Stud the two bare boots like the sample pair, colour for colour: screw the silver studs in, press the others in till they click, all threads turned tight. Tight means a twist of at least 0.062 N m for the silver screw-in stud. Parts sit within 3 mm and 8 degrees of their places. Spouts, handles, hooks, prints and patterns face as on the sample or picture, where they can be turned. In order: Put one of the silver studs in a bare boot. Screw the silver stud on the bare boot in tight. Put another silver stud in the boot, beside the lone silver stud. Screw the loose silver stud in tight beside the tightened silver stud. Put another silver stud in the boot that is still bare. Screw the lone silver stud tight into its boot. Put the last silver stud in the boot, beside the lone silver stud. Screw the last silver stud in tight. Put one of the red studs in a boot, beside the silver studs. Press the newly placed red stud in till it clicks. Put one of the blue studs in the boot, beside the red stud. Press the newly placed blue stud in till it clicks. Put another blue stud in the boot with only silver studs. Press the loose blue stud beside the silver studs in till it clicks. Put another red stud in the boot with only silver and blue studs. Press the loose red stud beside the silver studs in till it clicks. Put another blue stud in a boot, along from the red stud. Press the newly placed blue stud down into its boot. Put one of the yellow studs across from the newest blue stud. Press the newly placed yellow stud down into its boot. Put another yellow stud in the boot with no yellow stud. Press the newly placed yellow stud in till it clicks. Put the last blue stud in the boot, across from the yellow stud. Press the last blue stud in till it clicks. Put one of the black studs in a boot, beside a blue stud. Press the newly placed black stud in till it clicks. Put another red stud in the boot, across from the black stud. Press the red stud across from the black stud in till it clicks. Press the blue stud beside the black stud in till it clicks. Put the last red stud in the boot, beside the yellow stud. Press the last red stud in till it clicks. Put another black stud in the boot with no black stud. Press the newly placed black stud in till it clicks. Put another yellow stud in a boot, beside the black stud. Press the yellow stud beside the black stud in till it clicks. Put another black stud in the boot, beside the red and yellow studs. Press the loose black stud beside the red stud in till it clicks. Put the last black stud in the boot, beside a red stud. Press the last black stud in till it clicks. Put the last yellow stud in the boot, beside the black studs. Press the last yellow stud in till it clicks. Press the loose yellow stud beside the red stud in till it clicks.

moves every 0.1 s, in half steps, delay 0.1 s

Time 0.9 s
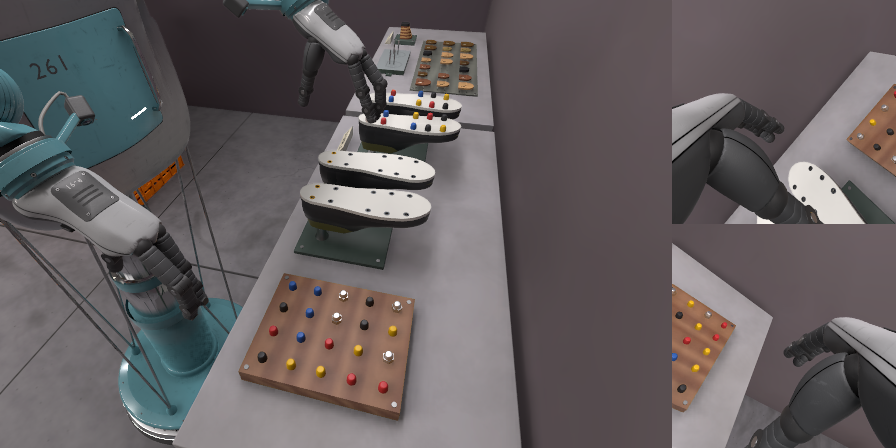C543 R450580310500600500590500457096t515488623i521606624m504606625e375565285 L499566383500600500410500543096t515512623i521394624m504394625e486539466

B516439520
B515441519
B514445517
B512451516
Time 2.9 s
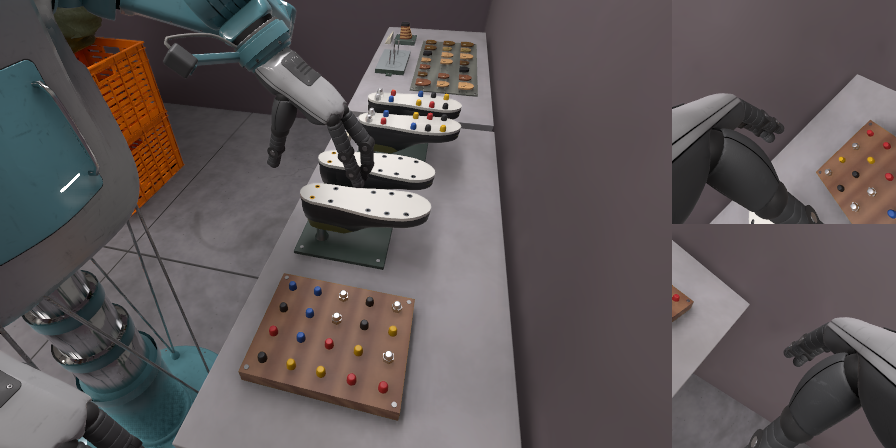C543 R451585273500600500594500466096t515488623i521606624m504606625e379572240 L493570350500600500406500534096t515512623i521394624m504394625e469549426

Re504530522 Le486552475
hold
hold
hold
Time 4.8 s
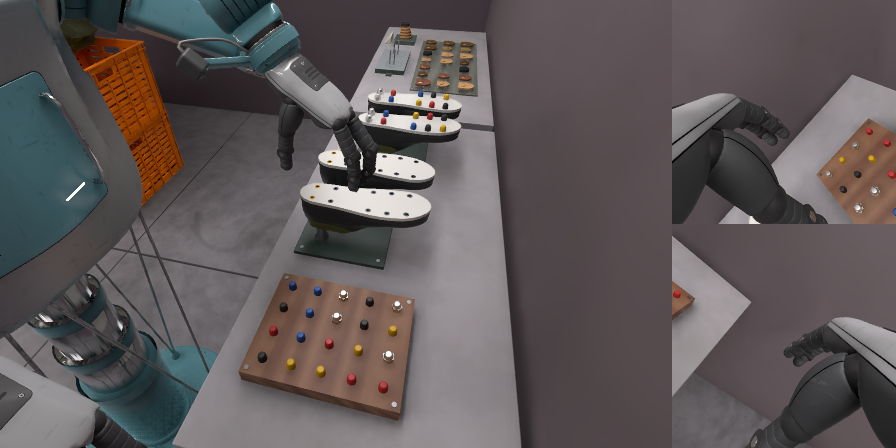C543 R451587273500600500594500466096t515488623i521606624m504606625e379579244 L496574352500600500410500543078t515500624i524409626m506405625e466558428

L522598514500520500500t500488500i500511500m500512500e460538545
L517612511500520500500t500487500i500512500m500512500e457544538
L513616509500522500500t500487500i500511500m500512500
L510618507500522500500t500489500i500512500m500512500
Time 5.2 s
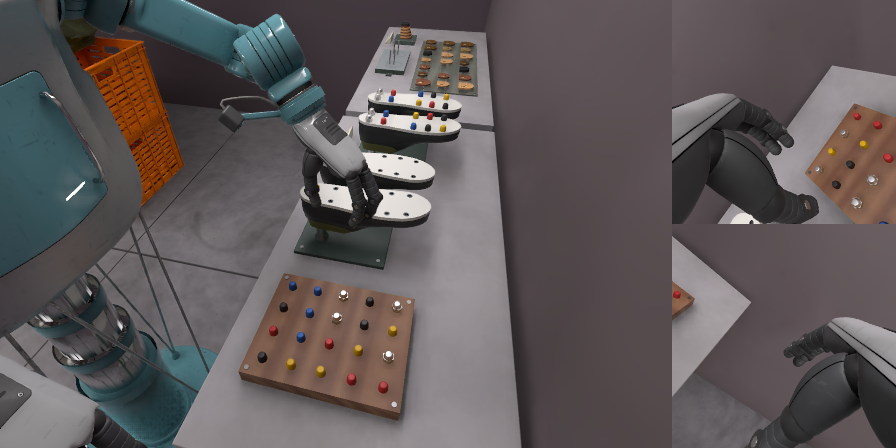C543 R451587273500600500594500466096t515488623i521606624m504606625e379579244 L499593355500600500416500554052t515487624i524422626m506418625e460564435

L506616506498522499500t500491500i500506500m500512500
L504616505498522499500t500492500i500506500m500505500
L504614502498520499500t500497500m500505500
L502604501498518499500t500497500
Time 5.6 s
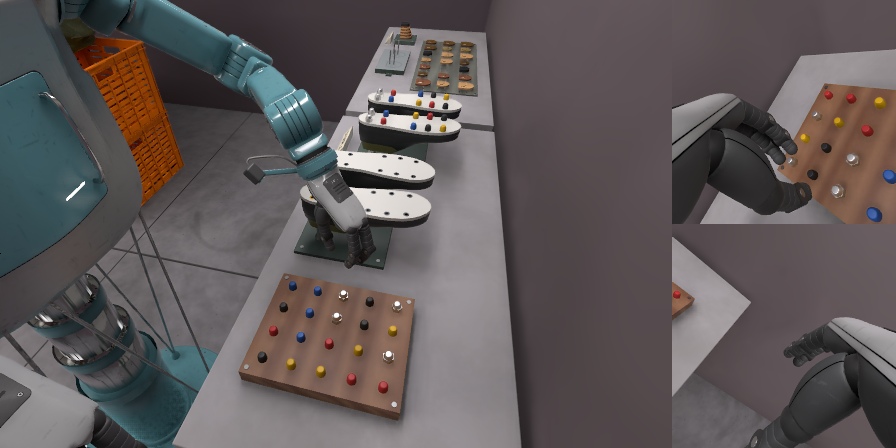C543 R451587273500600500594500466096t515488623i521606624m504606625e379579244 L501618356500600500426500567030t515475625i524431626m506430625e453570438

L502590501500518500500t500494499i500504499m500505499
L502566501500516500500t500498500i500501500m501501500
L500540500500512500500
L500520500500508500500
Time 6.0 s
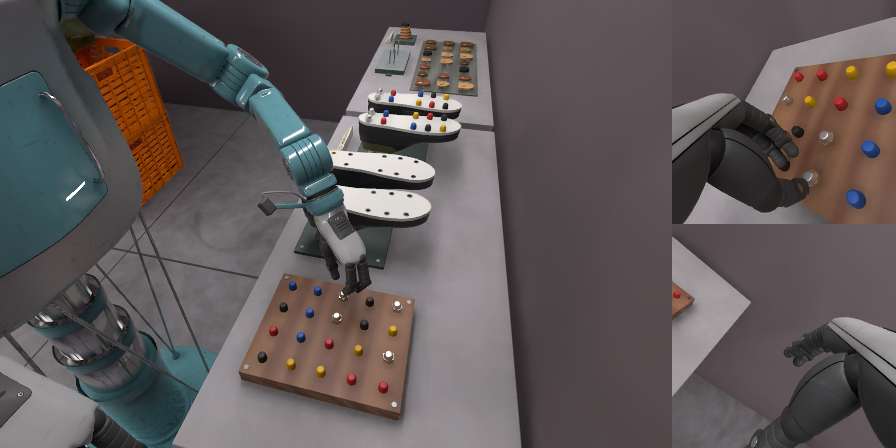C543 R451587273500600500594500466096t515488623i521606624m504606625e379579244 L501635356500600500435500576023t515472624i524434625m506434625e450574437

hold
hold
hold
L500506500
L499514497
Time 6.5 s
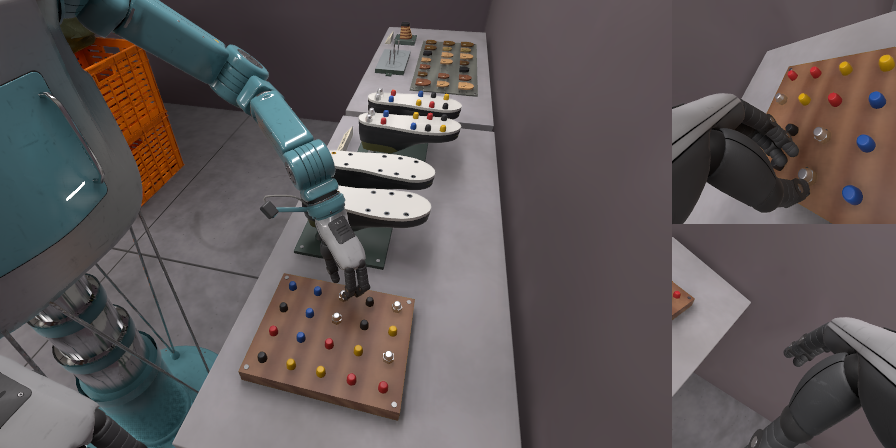C543 R451587273500600500594500466096t515488623i521606624m504606625e379579244 L501637356500600500437500577025t515473624i524433626m507433625e450575436

L499522497
L500522500
L500522500
L500516500
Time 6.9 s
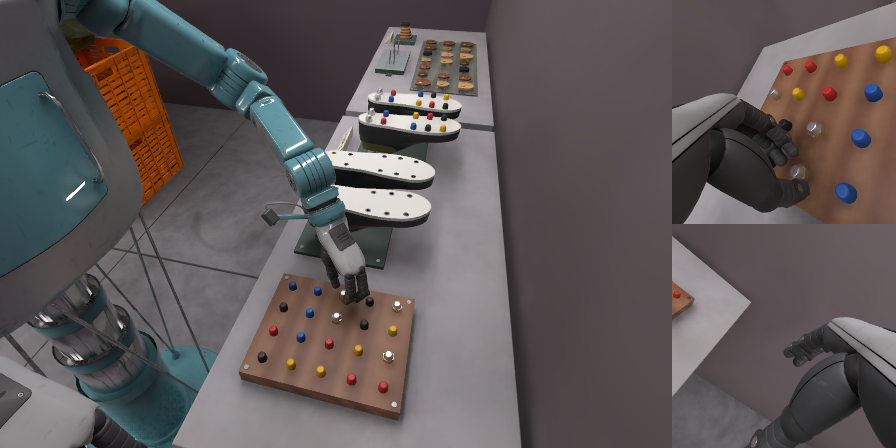C543 R451587273500600500594500466096t515488623i521606624m504606625e379579244 L501641356499600500437500577025t515473624i524433626m507433625e450576435

L500510500
hold
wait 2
L500502500t500495500i500506500m500505500
L500504500
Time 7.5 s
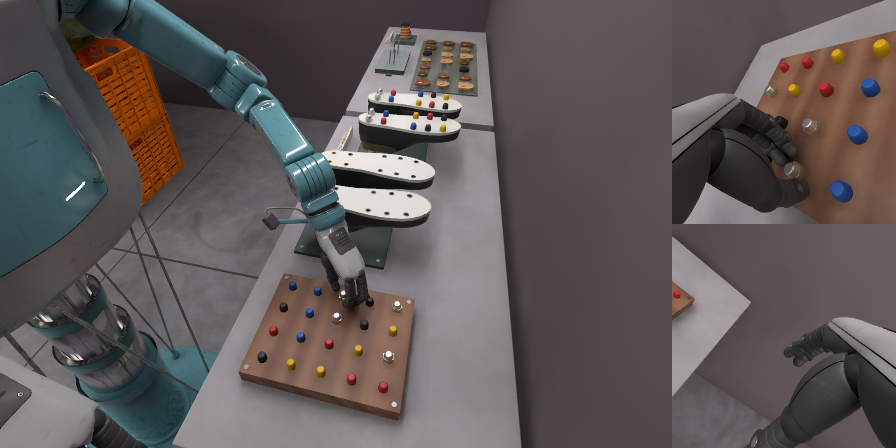C543 R451587273500600500594500466096t515488623i521606624m504606625e379579244 L501643356500600500436500577024t515473624i524434626m507433625e449577434

Lt500495500i500506500m500505500
Lt500495500i500506500m500505500
Lt500495500i500506500m500505500
Lt500499499i500502499m500501499
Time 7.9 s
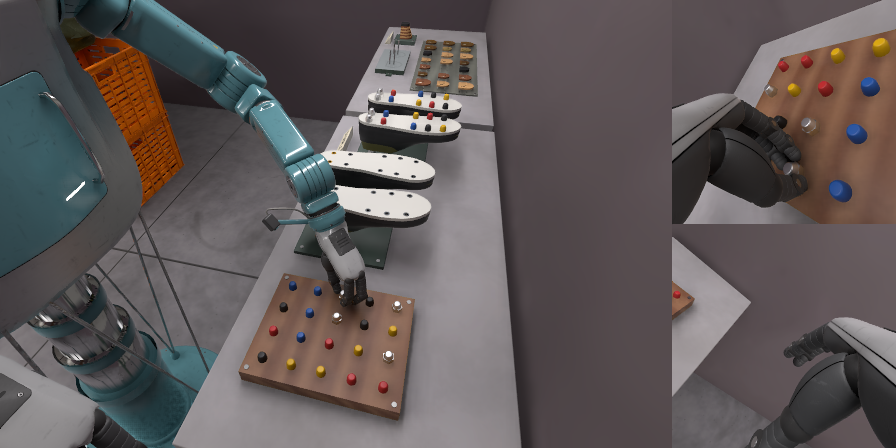C543 R451587273500600500594500466096t515488623i521606624m504606625e379579244 L501643356500600500437500577014t515468625i524440626m507439626e449577434

Lt500494497i499503498m499502498
Lt501488496i499505498m499504498
Lt501486496i498506498m499506498
Li498507498
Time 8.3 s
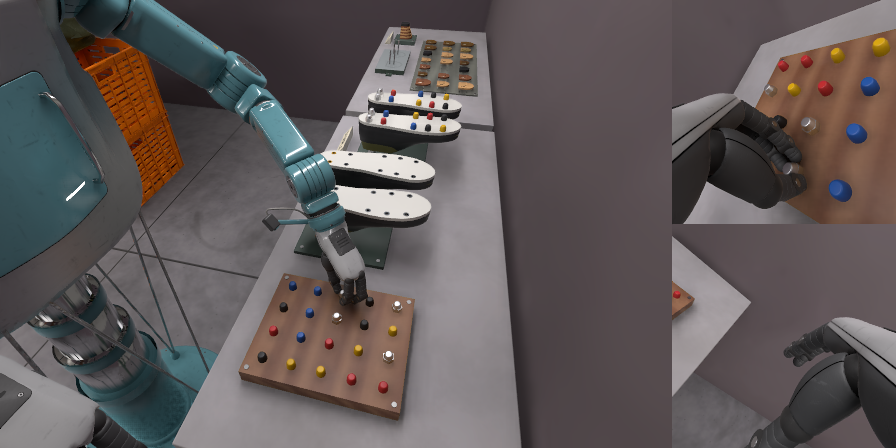C543 R451587273500600500594500466096t515488623i521606624m504606625e379579244 L501643356500600500436500577011t515467624i524442625m506440625e449577434

hold
hold
L502496501
L502492501
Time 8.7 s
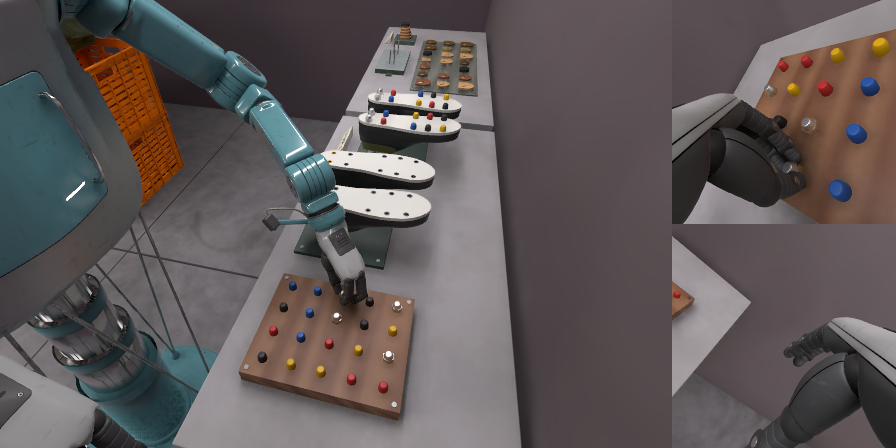C543 R451587273500600500594500466096t515488623i521606624m504606625e379579244 L501643356500600500437500577010t515465624i524442626m506440625e449577434

L500490500
L500490500
L500492500
hold
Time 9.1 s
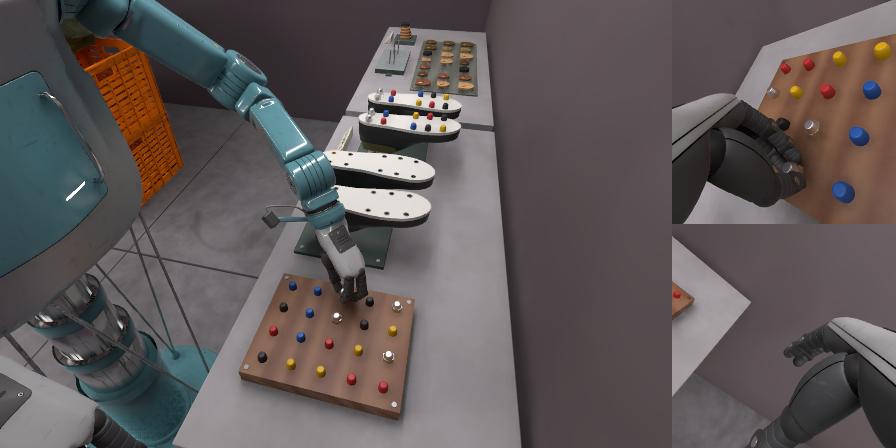C543 R451587273500600500594500466096t515488623i521606624m504606625e379579244 L501641356500600500437500577010t515465624i524442626m506440625e450576435

hold
hold
Le511486506
Le528470508
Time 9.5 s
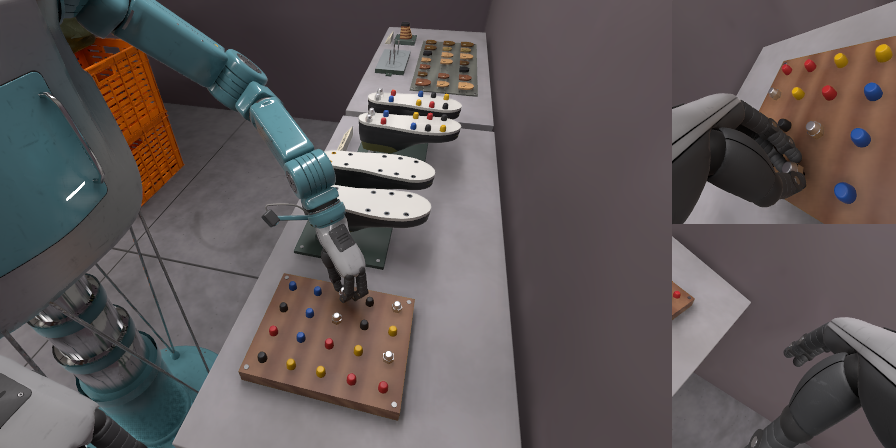C543 R451587273500600500594500466096t515488623i521606624m504606625e379579244 L501641356500600500437500577010t515465624i524442626m506440625e450576435

Le535458507
Le536456505
Le536456501
L500500500500500500500e533456497
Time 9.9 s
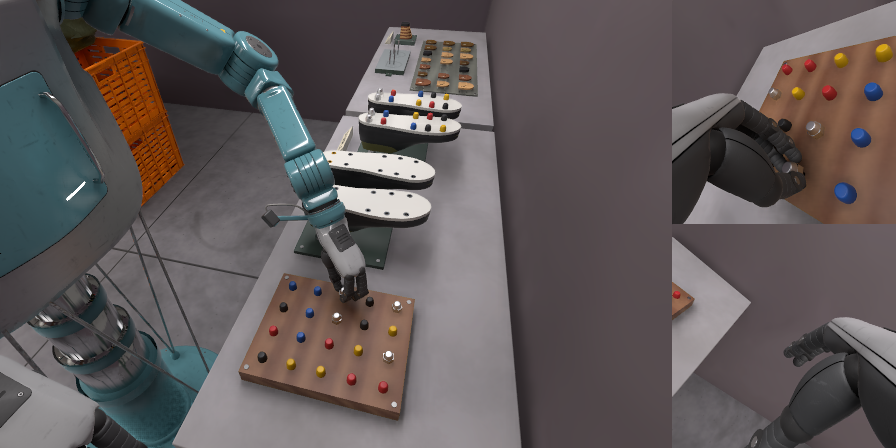C543 R451587273500600500594500466096t515488623i521606624m504606625e379579244 L501641356500600500436500577010t515465624i524442626m506440625e456569436

R500500500 Le531456494
L500500500t500489496m500506497e530458491
Le529460488
Le527460487
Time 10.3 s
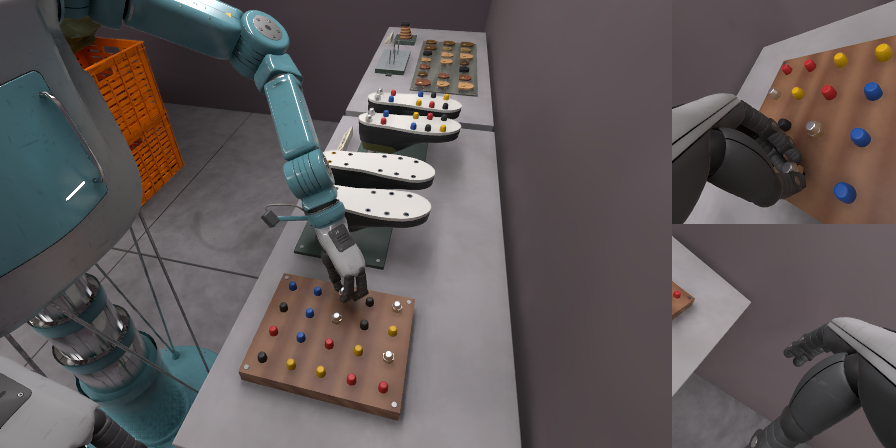C543 R451587273500600500594500466096t515488623i521606624m504606625e379579244 L501641356500600500436500577010t515465624i524442626m506440625e463560435

Le526460485
Le524460481
Le523462478
Le521464477
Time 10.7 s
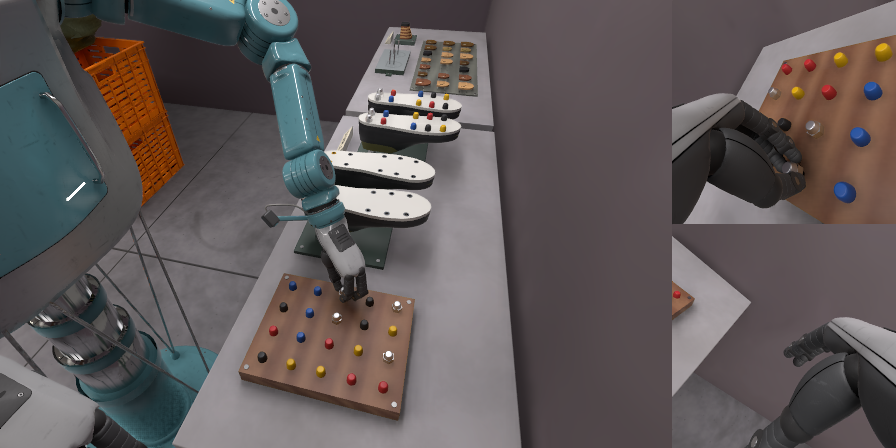C543 R451587273500600500594500466096t515488623i521606624m504606625e379579244 L501641356500600500436500577010t515466624i524442626m506440625e468552432

Le519466476
Le518466475
L499496502500492500500e512474482
L497484505500466500500e502490501
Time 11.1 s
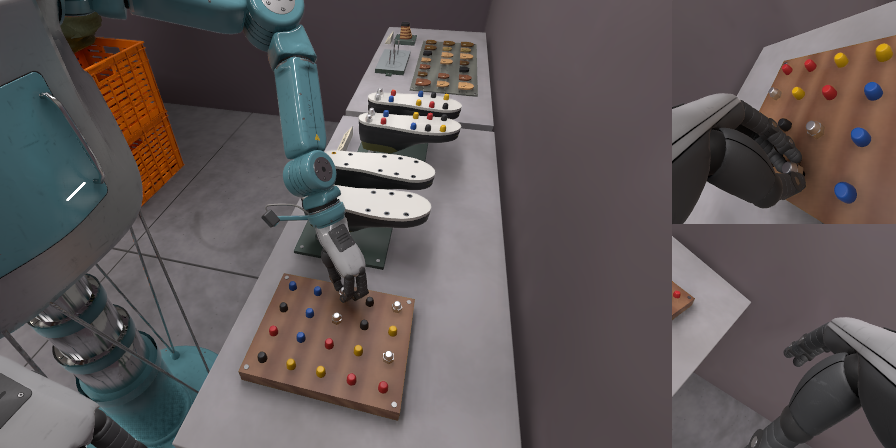C543 R451587273500600500594500466096t515488623i521606624m504606625e379579244 L501641356500600500436500577010t515466624i524442626m506440625e472544427

L495466513500438500500e495500518
L489444528500418500500e492500528
L483428545500408500500e493492530
L479420561500398500500e494488524
